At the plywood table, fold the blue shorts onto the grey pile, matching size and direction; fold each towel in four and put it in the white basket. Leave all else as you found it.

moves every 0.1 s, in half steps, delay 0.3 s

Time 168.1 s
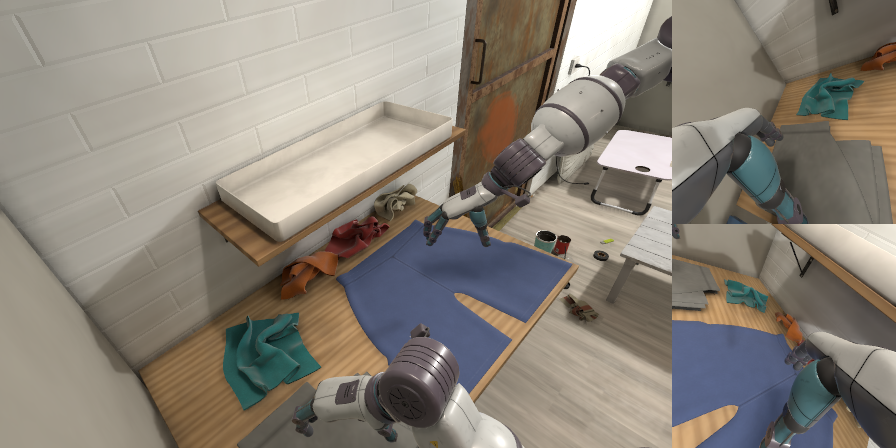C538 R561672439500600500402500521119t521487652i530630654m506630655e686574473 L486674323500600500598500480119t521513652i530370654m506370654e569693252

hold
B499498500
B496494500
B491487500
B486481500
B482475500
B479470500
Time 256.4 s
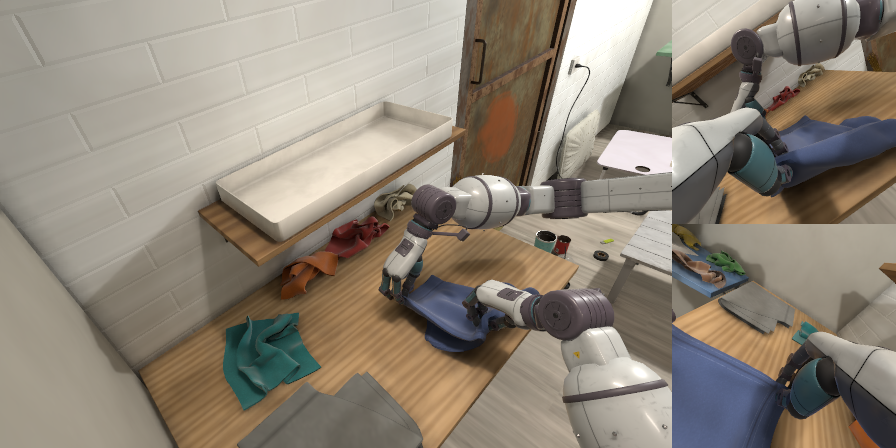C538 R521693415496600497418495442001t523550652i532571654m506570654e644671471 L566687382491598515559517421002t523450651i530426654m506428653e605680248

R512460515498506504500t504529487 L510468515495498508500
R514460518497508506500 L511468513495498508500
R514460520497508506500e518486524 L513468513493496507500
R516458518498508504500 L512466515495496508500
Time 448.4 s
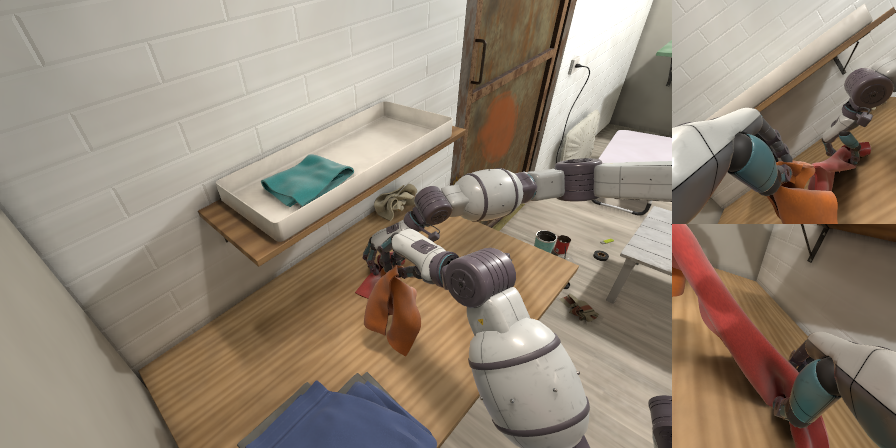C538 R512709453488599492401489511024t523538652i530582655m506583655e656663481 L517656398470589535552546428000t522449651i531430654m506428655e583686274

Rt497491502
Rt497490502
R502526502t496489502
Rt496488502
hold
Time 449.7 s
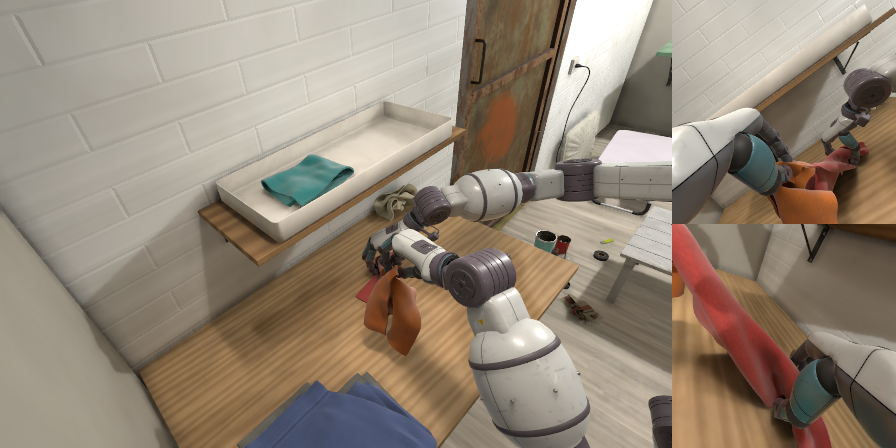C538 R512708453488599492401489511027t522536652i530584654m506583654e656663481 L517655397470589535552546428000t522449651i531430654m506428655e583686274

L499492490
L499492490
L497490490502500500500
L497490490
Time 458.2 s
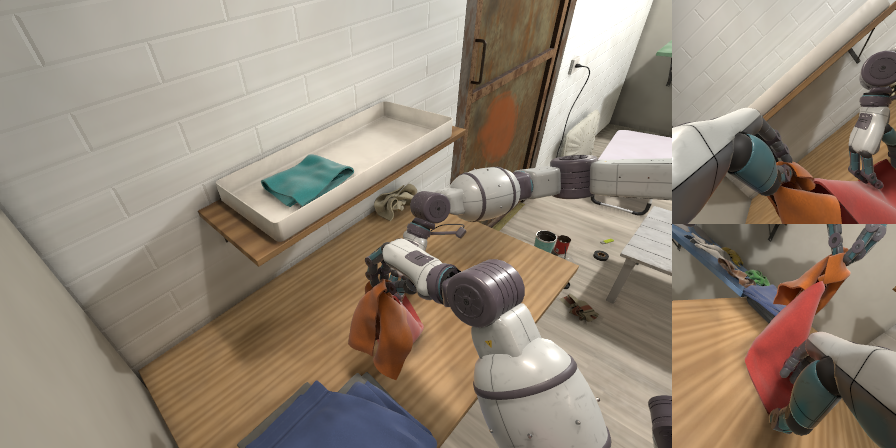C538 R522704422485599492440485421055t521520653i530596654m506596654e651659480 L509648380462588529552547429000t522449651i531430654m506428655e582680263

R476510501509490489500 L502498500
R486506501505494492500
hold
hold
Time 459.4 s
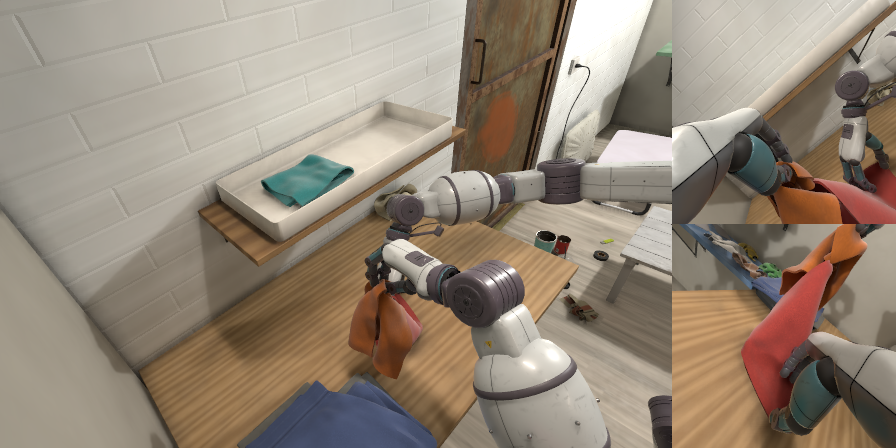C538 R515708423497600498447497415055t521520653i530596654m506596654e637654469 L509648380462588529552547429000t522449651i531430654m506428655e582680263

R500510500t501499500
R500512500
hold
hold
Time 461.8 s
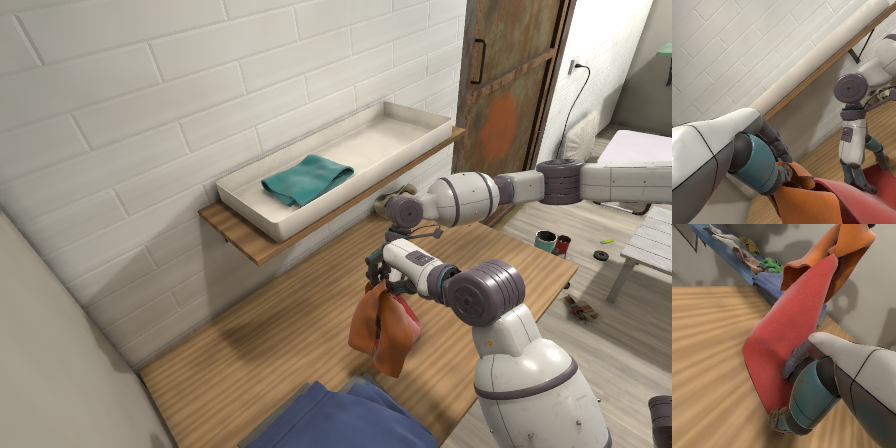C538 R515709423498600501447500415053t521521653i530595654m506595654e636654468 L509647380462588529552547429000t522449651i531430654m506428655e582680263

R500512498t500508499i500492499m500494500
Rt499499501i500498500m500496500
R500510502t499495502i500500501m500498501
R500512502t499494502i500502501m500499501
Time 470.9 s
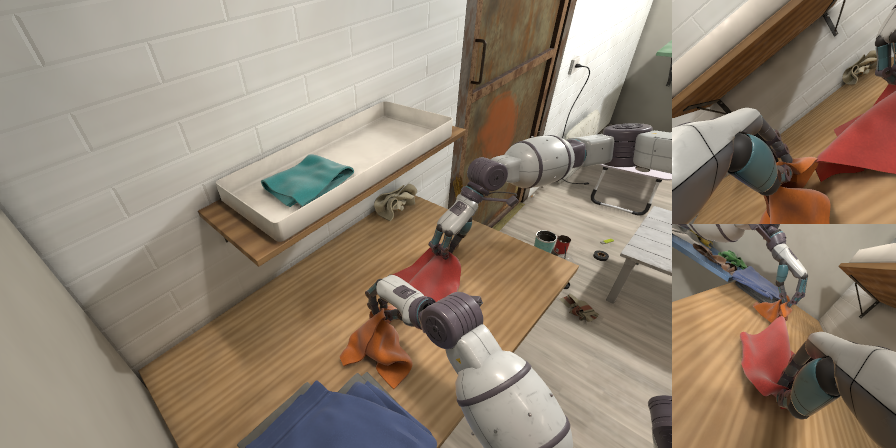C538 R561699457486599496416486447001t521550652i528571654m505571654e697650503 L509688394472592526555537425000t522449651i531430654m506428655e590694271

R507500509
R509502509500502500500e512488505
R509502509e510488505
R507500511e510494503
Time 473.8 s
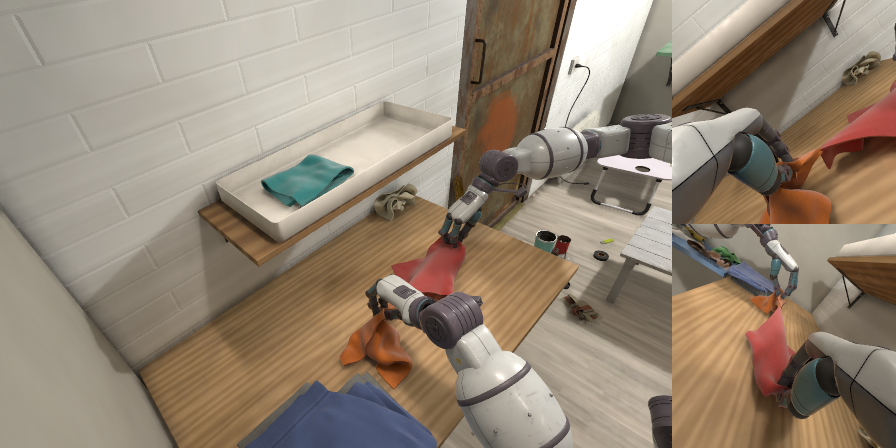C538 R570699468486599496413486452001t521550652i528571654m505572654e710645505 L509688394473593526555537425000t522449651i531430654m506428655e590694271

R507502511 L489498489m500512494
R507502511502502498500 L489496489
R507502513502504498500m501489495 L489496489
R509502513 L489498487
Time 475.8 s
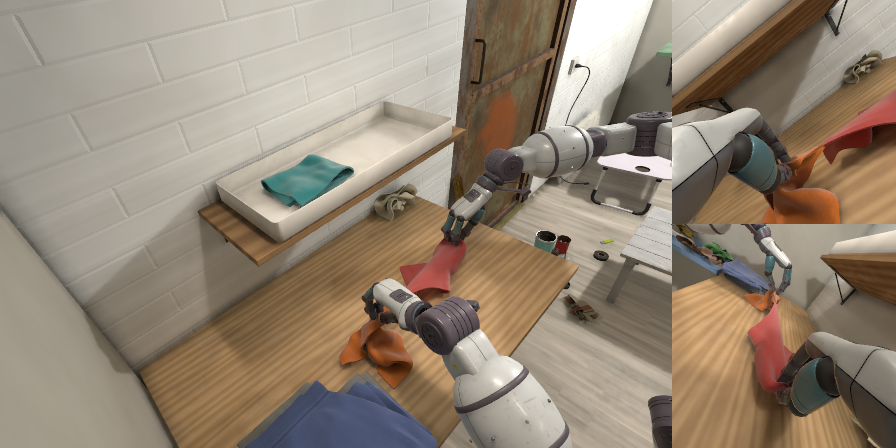C538 R573699471485599496411484457000t522554651i529575655m506573655e714644506 L507688392473593526555537425000t521449651i528429655m505431654e590693269

hold
hold
hold
R503502506502502498500
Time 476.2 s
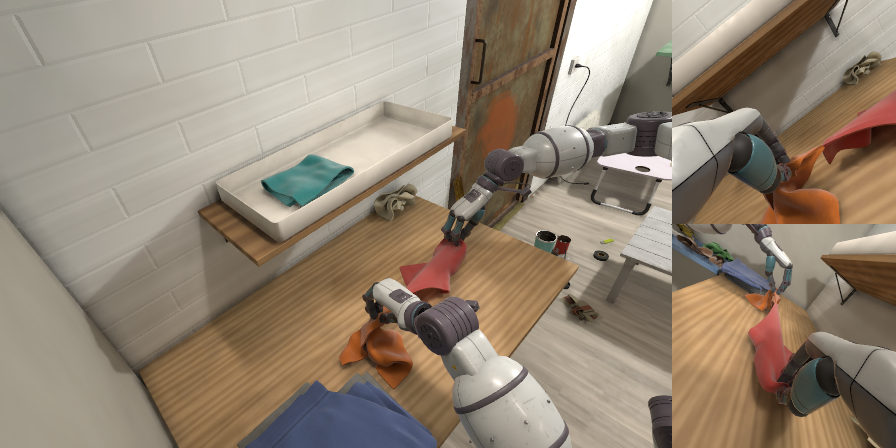C538 R573699471485599496411484457000t522554651i529575655m506573655e714644506 L507688392474593527555537425000t520449651i525429655m506431655e590693269

R503504508 L491496491498498504500m501511494
R505504511502502498500 L489496489
R509502511 L487496487
R509502513502502498500 L487496487
R509502513 L488496485
R508504515502504498500 L486496484
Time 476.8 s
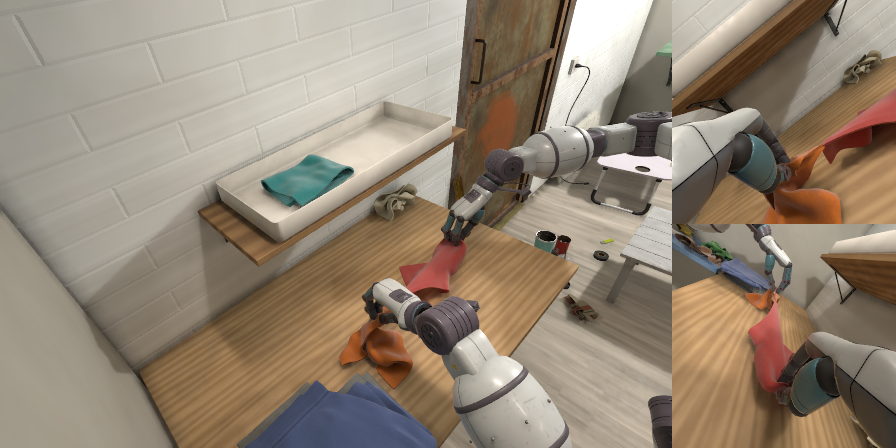C538 R573699471485599496411485457000t522554651i529575655m506573655e714644506 L507688392473593526554537425000t520449651i526429655m506431655e590693269

R510504515i500475490 L484496484
R510504515 L484496482
R512504515 L484496482
R512504517 L484496482
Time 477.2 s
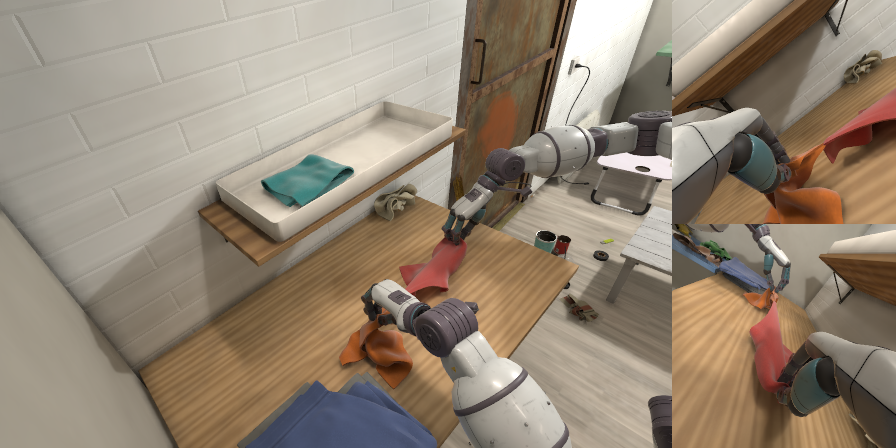C538 R574699472484599496410484458000t522554651i529575655m506574655e715644506 L506687391473593527554537425000t520449652i526429655m506431655e590693268

R512506517502502498500 L482496480
R512506519502504498500 L482496480
R512506519t502523489 L482494480
R512504519 L482494478
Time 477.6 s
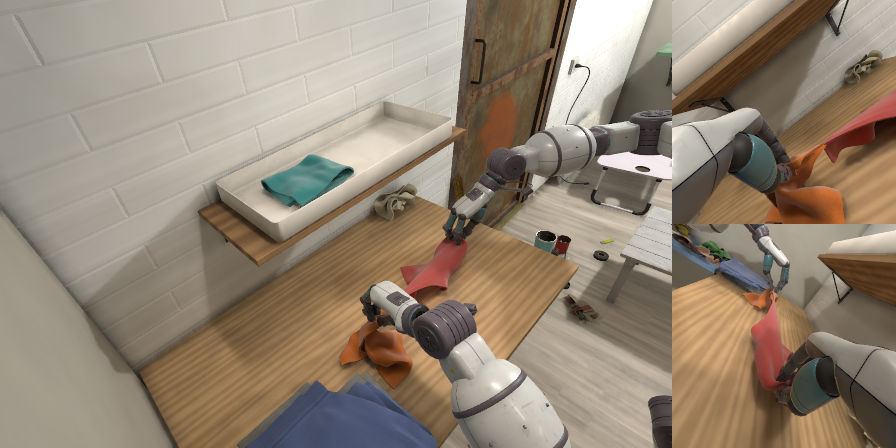C538 R574699472484599496410484459000t524555650i532576656m506574655e716644506 L505687390473593527554538425000t521449652i526429655m506431655e589692268

R514506520 L480494478
R514506520 L478496478
R514506520504504496500 L478494478498496504500
R514506522 L478494476
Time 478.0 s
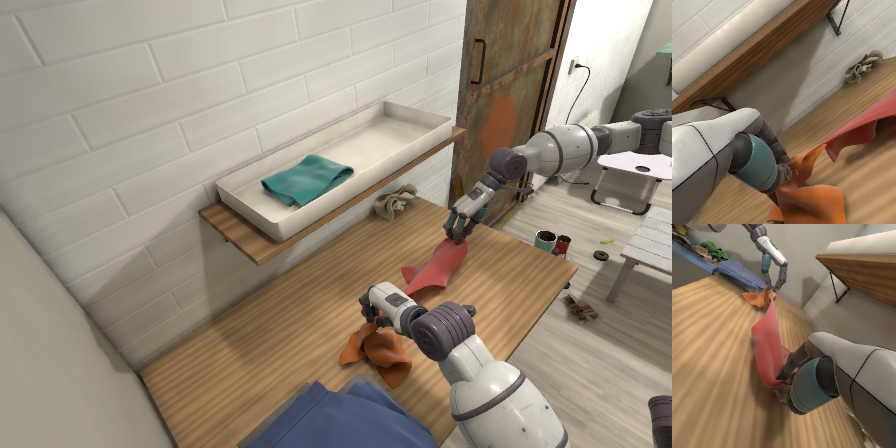C538 R575699473483598496410483460000t524558650i532579656m506574655e718643506 L504687389473593527554538425000t521449652i526429655m506431655e589692267

R514506522i496469488m500485493 L480494476
R514506524 L478494476
R516508524 L478494476m500510495
R516508524504504496500 L477494473
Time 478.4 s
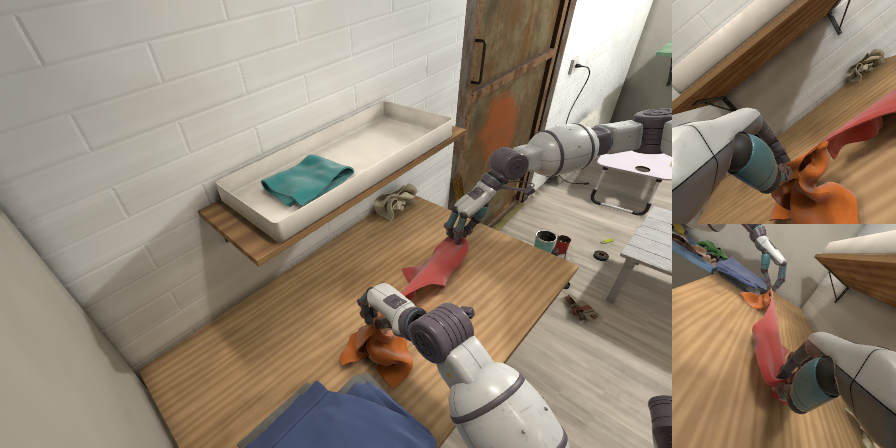C538 R576699474483598496410483460000t525560649i533581657m506576656e719643506 L503687388473592527554538425000t522449652i526428655m507432654e589692266

R517508526 L477494473
R517506526504504496500 L477494471
L479494474
hold
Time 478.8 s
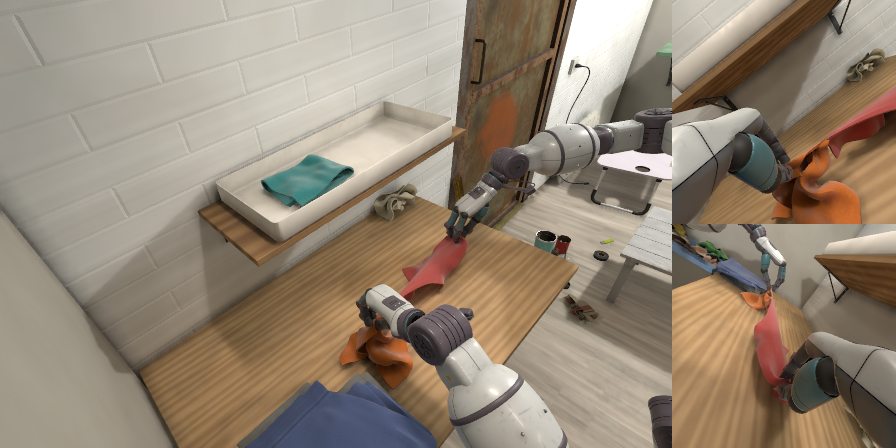C538 R576699474482598496410482460000t523562648i527584657m505576656e719643506 L502687387473592527554538425000t524450652i526428655m506434653e589691266

R508506517 Lt492475488i504526490
Lm500501500
hold
R509504513
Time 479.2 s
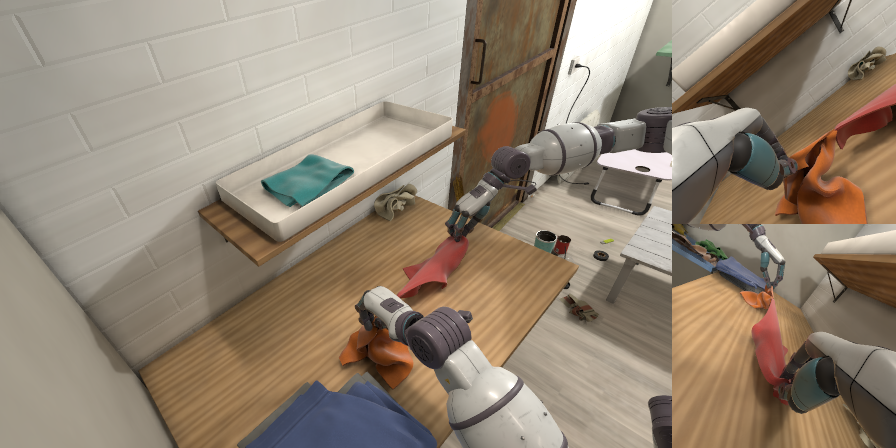C538 R577699475483598496410482461000t523562648i527583657m505576656e721642506 L501687385472592526554538425000t536444650i524427655m507441649e589691265

Li505526489
Lm500501500
hold
hold
hold
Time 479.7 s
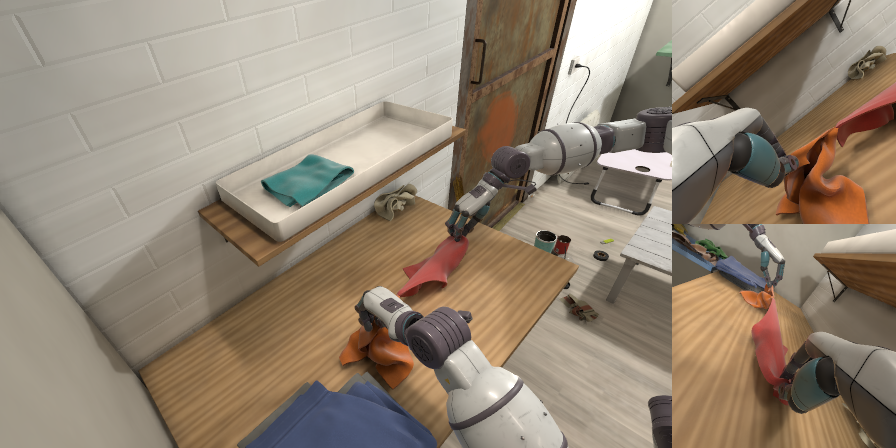C538 R577699476483598496410483461000t523562648i527583657m505575656e721642506 L501687385472592526554537425000t540441649i524428655m506443649e589691265

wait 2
R508504515 L486496484
R510504515 L484496482
R510504517 L484494482
R512506517 L484494480
R512506517 L482496480
R512506517 L480496478
R512506519 L480494478
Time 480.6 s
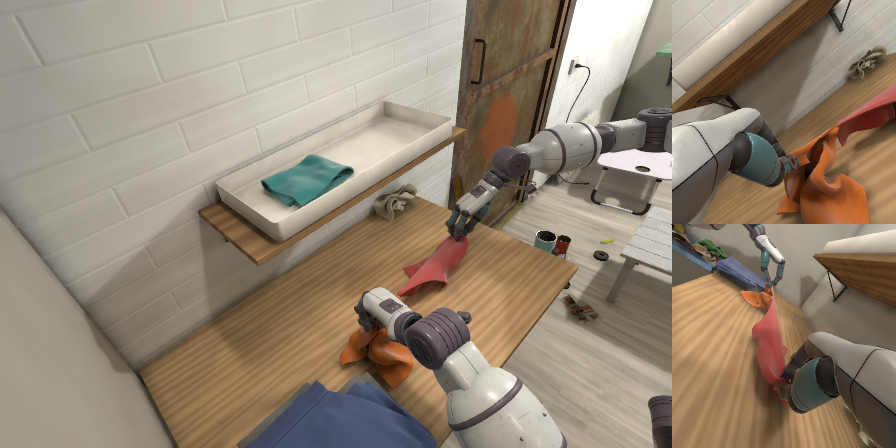C538 R578699476483598496410483461000t523562648i527583657m505575656e721642506 L501687385472592526554537424000t541441649i524429655m507443649e589691264

R514506520 L480494478
R514506522 L480494478
R514506522 L480494476
R514506522 L478494476
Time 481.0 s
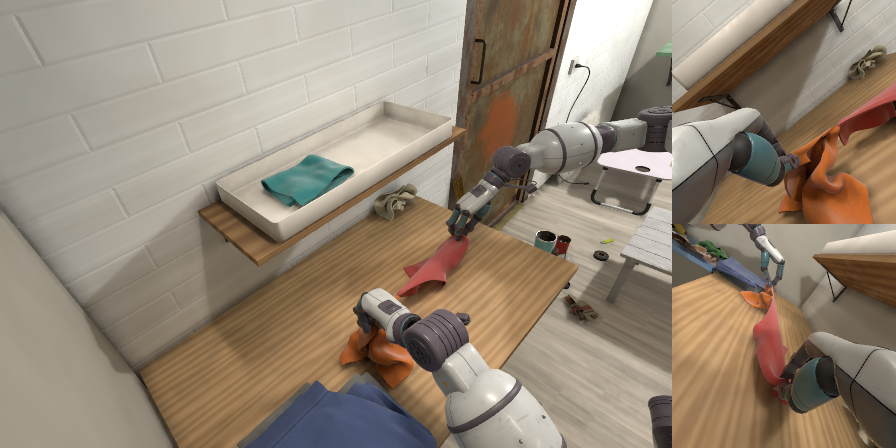C538 R578699476482598496410482461000t523562648i527583657m505575656e722642506 L500687384472592526554537424000t542440648i524430655m507443649e588690264

R514506522i502463487 L478494476
R514508522t499512493 L478494476
R516508522m501493497 L478494476
R514506520t499507496 L482494478
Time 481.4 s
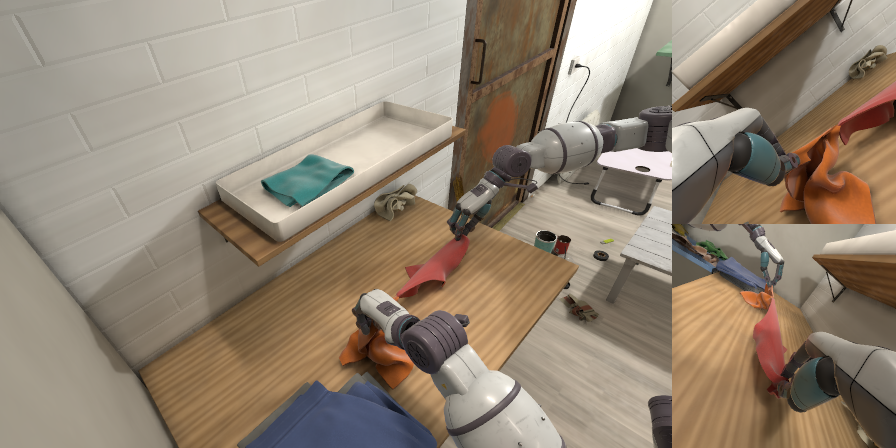C538 R579699477482598496410482461000t527565647i527587658m505569653e722641507 L499687383472592526554537424000t543439648i524430655m507443649e588690263

R514506520m500500501 L482494478
L480494478
R514506520t499502499i492459486m500499500 L480494478
R514506520t499501500 L478492476
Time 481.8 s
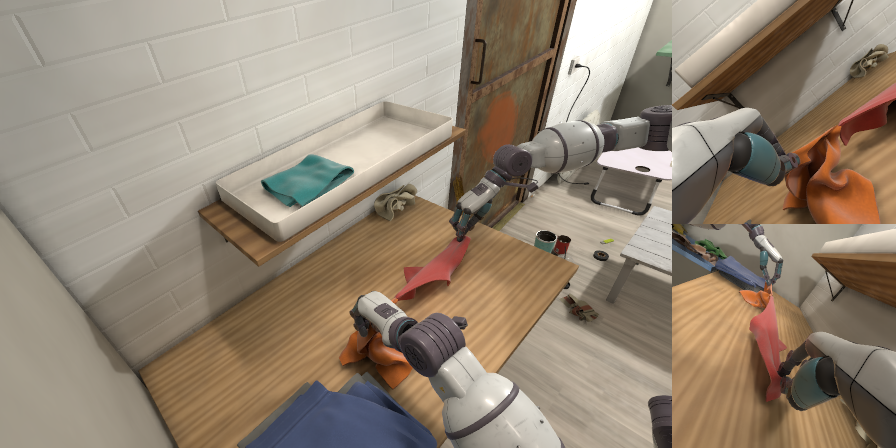C538 R579699478482598496409482461000t525572643i536588658m506560649e723641507 L498686382472592526554537424000t543439648i524430654m507443649e588689263

R500500500500500500500 L502500502500500500500
hold
R493498489t502506498
hold
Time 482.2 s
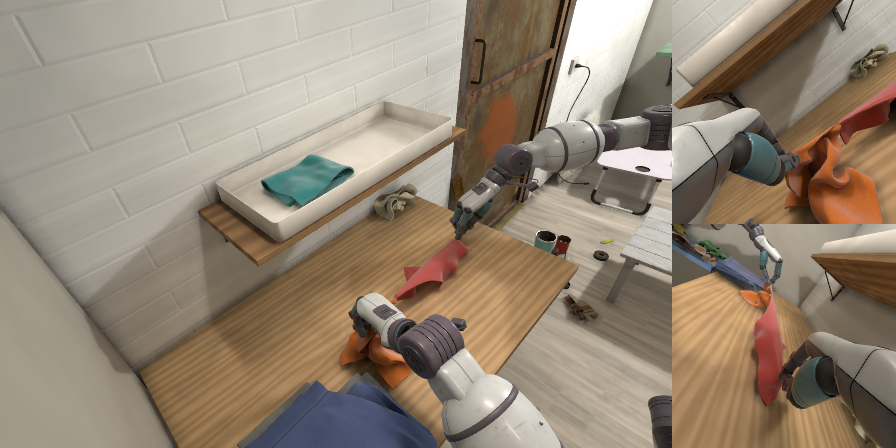C538 R580699479483598496409483461000t524574642i526582657m506560650e724641507 L497686381472592526554537424000t543438648i525431654m507443649e588689262

hold
hold
hold
Rt498478510i507488498m500506505
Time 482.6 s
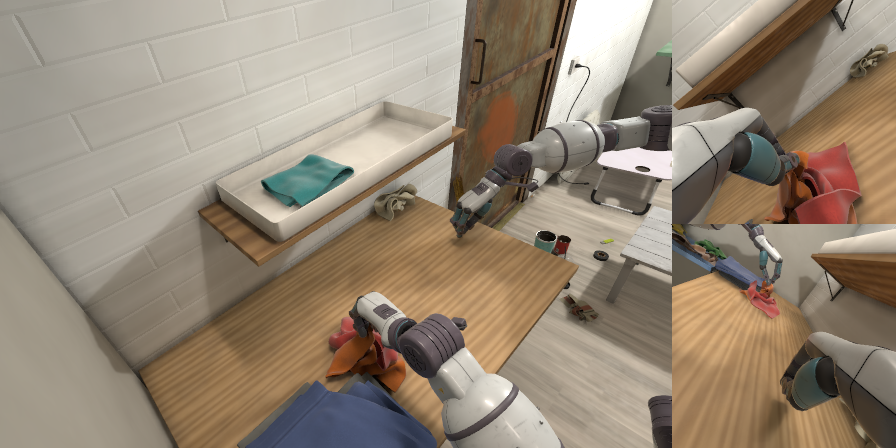C538 R580699479482598496409482461000t523572643i523580656m506559649e724641507 L497686381472592526553537424000t543438648i525431654m507443649e588689263

Rt498480510i506486498
Ri505486498e500518496
Ri501489498e503534492
Rt500507497i500489496m500497499e503540490
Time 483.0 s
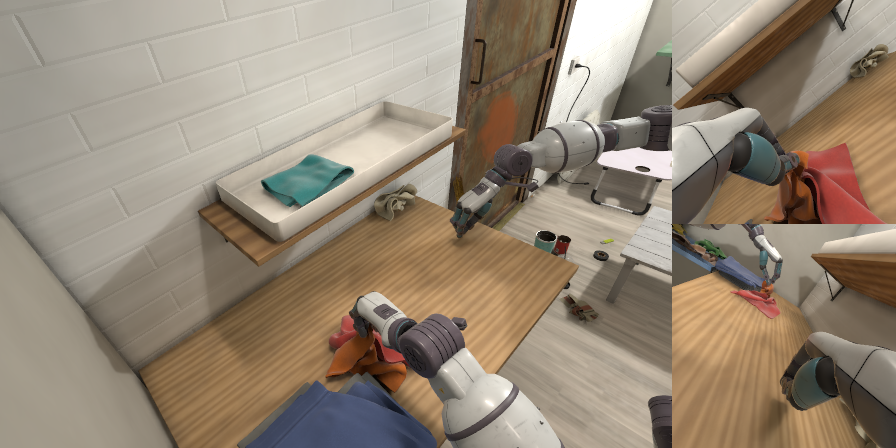C538 R580699478482598496409482461000t524571644i525580657m506559650e723641507 L498686381472592526553537424000t543438648i525431654m507443649e588689263

Rt503522491i499483493m500492497e501542488
Rt504531486i499478490m501489495e501542488
Rt504530486e499544486
Rt505526488i501480491m501493496e497546486
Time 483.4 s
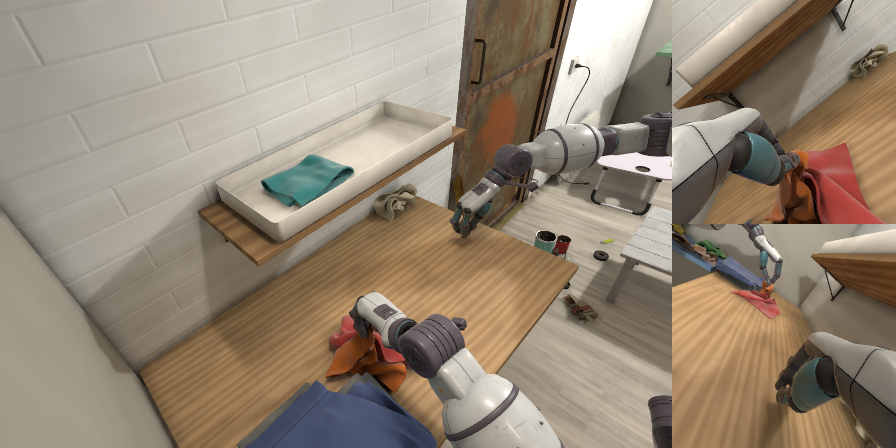C538 R580699478482598496410482461000t521553653i530567655m506564654e724646505 L498686381472592526553537424000t543438648i525431654m507443649e588689263

Rt505525489i504480492m500493496e498552482
Rt505525488e496554479
Rt503523489i497483492e494554477
R500500500t504522490i499483492m500494496e491556475
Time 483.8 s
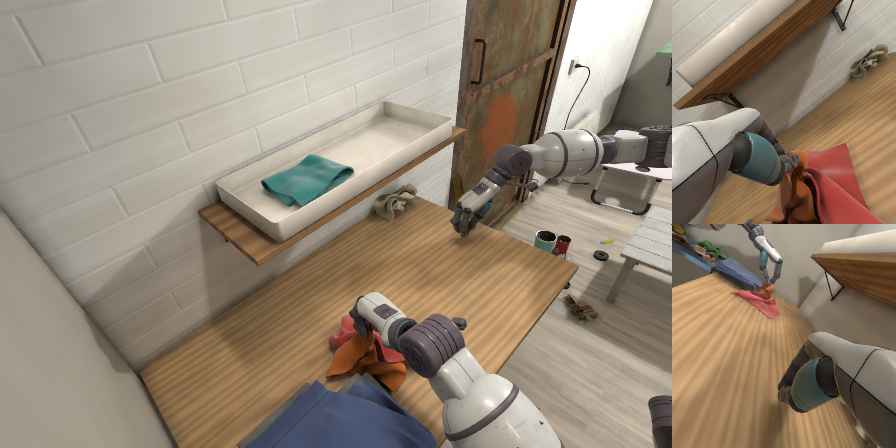C538 R580699478482598496410482461000t520555652i526567655m507562654e724655503 L498686381472592526553538424000t543438648i525431654m507443649e588689263

Rt504524489i500481491e489560473
Rt505527487i500479490m501492496e487562469
Rt505528486i500478490e485560468
Rm501492496
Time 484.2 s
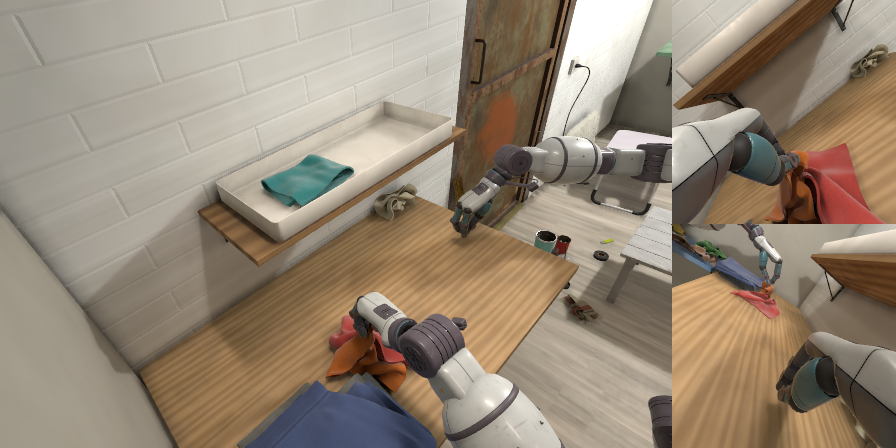C538 R580699478482598496410482461000t520555652i528567655m506561653e723667498 L498686381472592526553537424000t543438648i525431654m507443649e588689263

hold
Ri494483491
R500500500t504521490i493488494
hold
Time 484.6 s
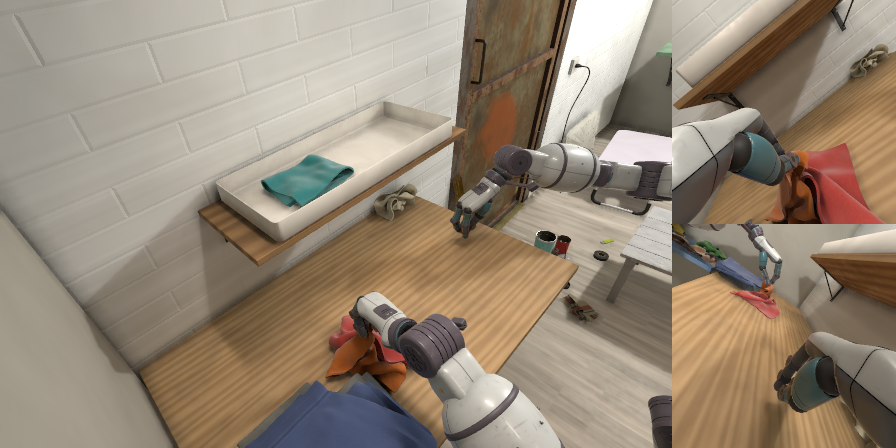C538 R580699478482598495410482461000t521558651i535563654m506561653e721678492 L498686381472592526553537424000t543438648i525431654m507443649e588689263

Ri494489495
Rt504509496i497490496m502494497
Rt504507497i498491496m502495497 L502496500
R500496498498502502500t503499500i498496498m501498499 L511484507502500500500
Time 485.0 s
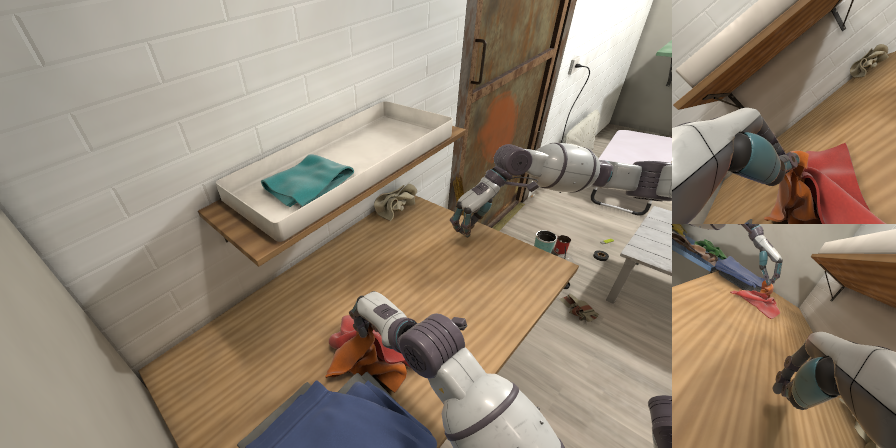C538 R580699478482598496410482461000t520566648i532560652m505562653e721677492 L498686381472592526553537424000t543438648i525431654m507443649e588689263

R501490494494504503500t502489504i499501500m500502500e509510493 L519474514504500502500
R503488492491504505500t502480505i499508501m500507501 L524468519504498502500
R503490492493504505500t502483506i499506502m500504501 L522468518502498502500
R503490494493504505500t502479506i499509502m500507502 L524468519504500502500
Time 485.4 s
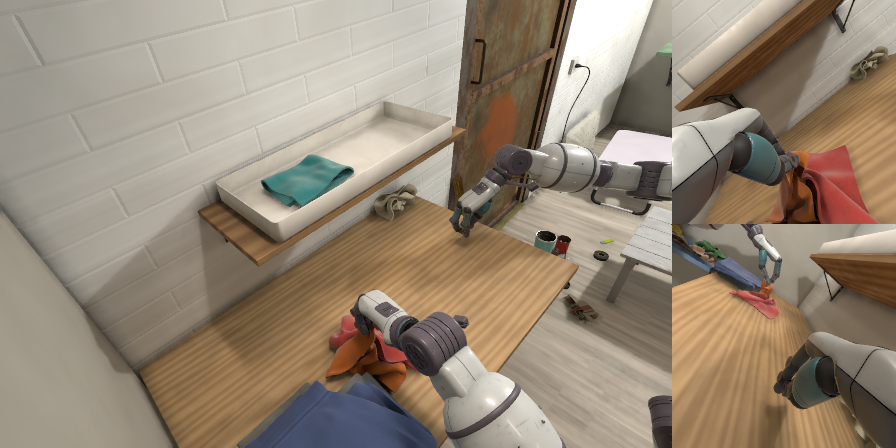C538 R580698478482598495409481462000t519566648i532561653m505563653e721678492 L499684382472592527553538425000t543438648i525431654m507443649e588689263

R501492492493504505500t502481506i499507502m500506502 L522468516
R501490494493504505500t502477506i500511502m500509502 L522468516504500502500
R501490494493504505500t502480506i499508502m501506502 L522468518
R503492494492504503500t502477507i499511503m500509503 L524468519504498502500
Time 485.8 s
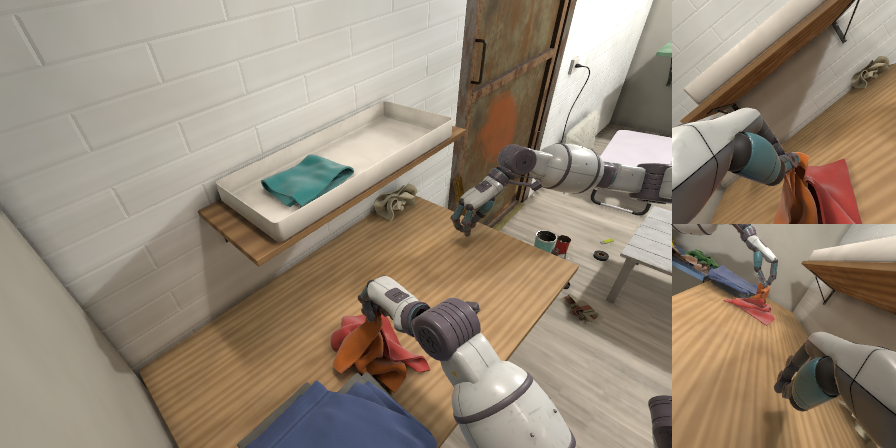C538 R580696476478597490409476466000t519565647i531562652m505564653e723679491 L504678386470591529553541426000t543438648i525431654m507443649e588689265

R503492492492504503500t502479507i499509503m501507503 L524466519
R501488492493504505500t502475507i500513503m500511503 L524468519504500502500
R501488492493504505500t502478507i499510503m501507502 L522468518504500502500
R503492492493504505500t502475508i500513504m500511503 L522470516504500500500
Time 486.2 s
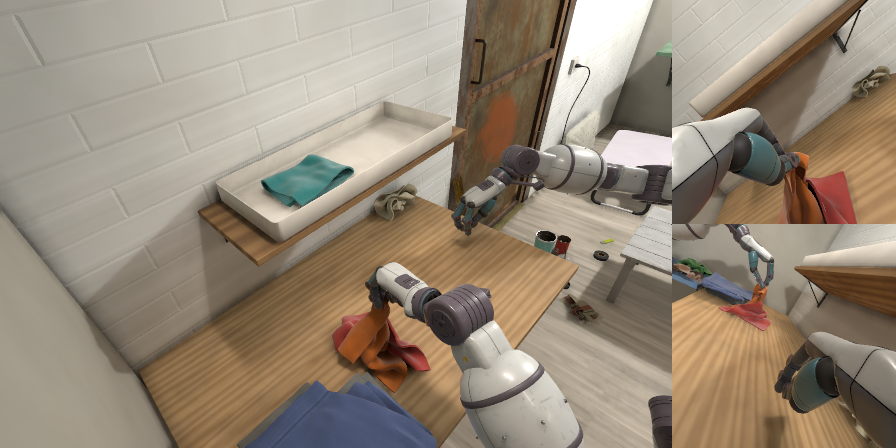C538 R580694475474596485409471471000t519565646i531563652m505565652e725681490 L509670390468590531553544427000t543438648i525431654m507443649e587690268

R501490494493504505500t502477508i499510503m501508503 L522466516504500502500
R501488492493504505500t502474508i500513503m501511503 L519462514504500502500
R499488492493504505500t502477508i499510503m500508503 L515458512506500503500
R499490490495504506500t502473508i500514503m500511503 L511456507506500503500
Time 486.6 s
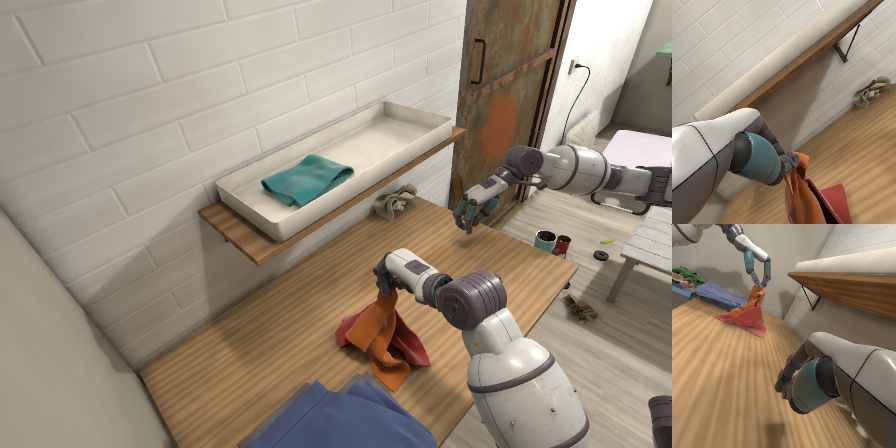C538 R580692473470594482409467474000t519565645i531563651m505566651e727681489 L513664394467588533552546429000t543438648i525431654m507443649e587690270

R499488492495504506500t502476508i499511503m500508503 L511456507506500505500
R501488492495502506500t502472508i500514503m501512503 L513454509
R501488492495502506500t502475509i499511504m500508504 L515456510504500504500
R499488490495504508500t502472509i500514504m501512504 L513456509506500505500
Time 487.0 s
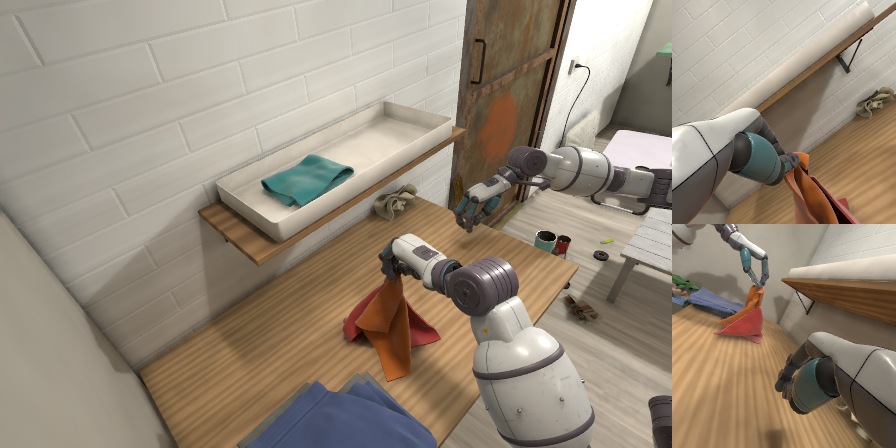C538 R580689471466592480410462478000t519566645i532564651m505567651e729683488 L516655396465586536551550430000t543438648i525431654m507443649e585688273

R499486490495504508500t502474509i499512504m500509504 L511456507506500503500
R499486492495504506500t502471509i500515504m500512504 L511454507506500503500
R499488492495502506500t502475509i499511504m500508504 L513456507506500505500
R499490492495502506500t502471509i500515504m500512504 L513458509506500505500
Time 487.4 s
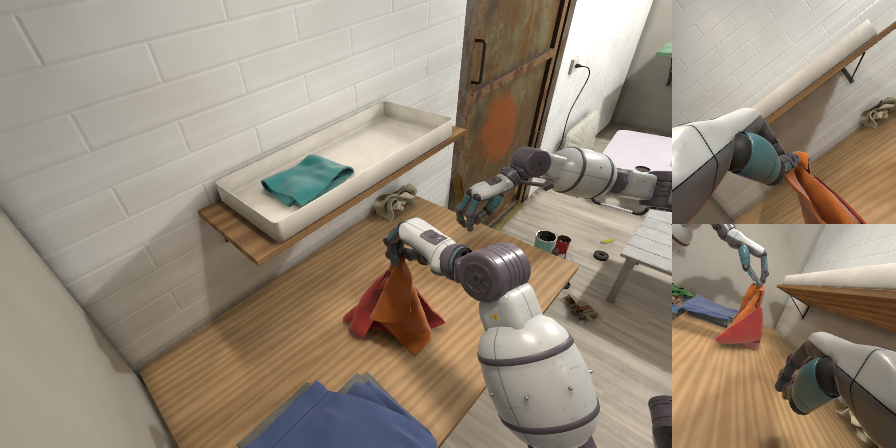C538 R580686469462590477411457482000t519566645i531564651m505568651e730684487 L519646398463584539550554432000t543438648i525431654m507443649e583687275

R501488492495504506500t502475509i499511504m500508504 L513456509506498503500
R499486492495504506500t502471508i500515503m500512503 L513454509506500503500i504524490
R499488490495504508500t502475508i499511504m500508503 L513456509504500504500
R499488490495504508500t502471508i500515504m500511503 L513456507504500504500
